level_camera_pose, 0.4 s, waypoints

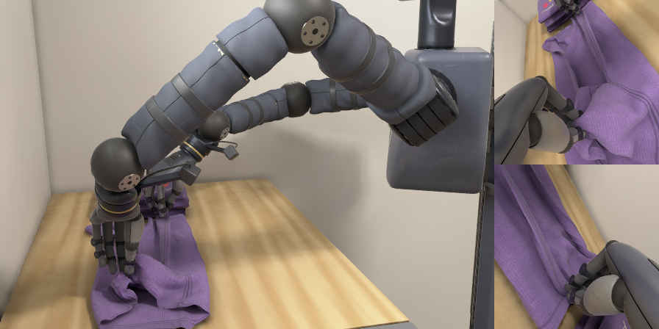R -193 388 1197, -23 97 9, -77 -12 -63, 0, tips 13 42 124, 22 50 126, 3 50 125, -13 47 121, -27 49 109. L -195 369 857, -1 100 2, 29 2 -96, 0, tips 12 -40 124, 22 -51 126, 4 -52 126, -13 -47 122, -28 -49 110. Base. Camera 1226, 0 23 97, 100 2 0
R452597549477597509423488437000t500500500i500500500m500500500r500500500l500500500 L451592464499600502529502404000t500500500i500500500m500500500r500500500l500500500 B500500500

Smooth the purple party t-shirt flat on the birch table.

Rt506532483i497481491m502491495r500501500 L451590464500600502529502404000t508466483i497520491m501511494r500499500
